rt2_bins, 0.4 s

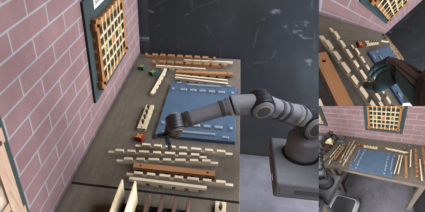R 600 83 92, 0 0 -100, 27 -96 0, 22, tips 13 22 105, 18 57 106, 3 57 105. Base. Camera 409 1294 1072, 16 -83 -54, -99 -17 -2

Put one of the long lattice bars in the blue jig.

0 134 123 118 128 128 111 184 128 128 128 128 128 128 128 128 128 128 128 128
